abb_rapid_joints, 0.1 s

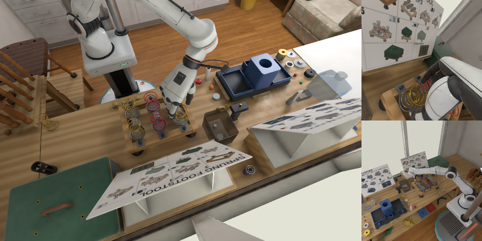R joints -38 41 67 -68 98 78, 669 292 194, 0 -3 -100, 48 -88 3, 51, tips 21 17 177, 22 115 178, 9 62 106, -14 57 93, -31 56 84. Torso joints 515. Base. Camera 1019 174 798, -44 14 -89, 35 93 -2
MoveAbsJ [-37.6,41.1,67.5,-68.2,98.2,78.1], vmax, fine, tool0;
g_MoveTo 50.8;
Set_thumb [21.1,16.6,176.5];
Set_index [21.6,115.5,178.2];
Set_middle [9.2,61.9,105.5];
Set_ring [-14.4,56.8,93.1];
Set_little [-30.7,55.7,84.3];
Set_torso [515.2];
Set_base [0.0,0.0,0.0];

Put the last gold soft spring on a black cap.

MoveAbsJ [-37.4,40.2,64.7,-69.9,103.1,74.6], vmax, fine, tool0;
Set_thumb [20.5,16.4,176.5];
Set_index [21.7,115.7,178.2];
Set_middle [9.2,62.0,105.7];
Set_ring [-14.5,57.0,93.3];
Set_little [-30.5,56.1,84.3];
Set_base [0.0,-0.2,0.0];
